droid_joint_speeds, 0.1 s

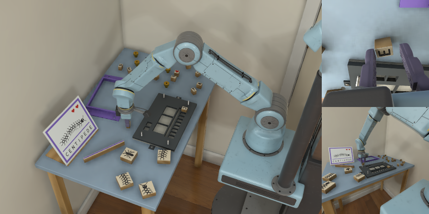R joints -7 50 10 90 -25 48 -10, 617 127 35, 0 -1 -100, 34 -94 0, 33. Torso joints 461. Base. Camera 34 1140 1331, 27 -64 -72, -92 -39 0

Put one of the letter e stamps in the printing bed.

[0.01, 0.01, 0.00, 0.02, 0.01, -0.04, 0.01, 1.00, 0.000, 0.000, 0.000, 0.00]
